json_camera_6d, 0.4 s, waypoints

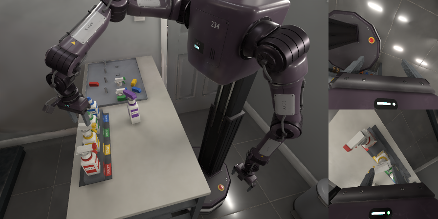R -340 47 739, 0 72 69, -95 -22 23, 52. L 459 429 1080, 1 72 70, 50 60 -62, 110. Base. Camera 1625, 0 -72 -69
{"right": {"position": [-0.340, 0.047, 0.739], "rotation": [-0.317, 0.657, -0.684, -0.949, -0.220, 0.228], "gripper": 0.052}, "left": {"position": [0.459, 0.429, 1.080], "rotation": [0.864, -0.358, 0.354, 0.503, 0.598, -0.624], "gripper": 0.110}, "base": [0.000, 0.000, 0.000]}

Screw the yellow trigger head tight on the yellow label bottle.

{"right": {"position": [-0.340, 0.048, 0.739], "rotation": [0.558, 0.575, -0.598, -0.830, 0.386, -0.404], "gripper": 0.052}, "left": {"position": [0.459, 0.429, 1.080], "rotation": [0.864, -0.358, 0.354, 0.503, 0.598, -0.624], "gripper": 0.110}, "base": [0.000, 0.000, 0.000]}
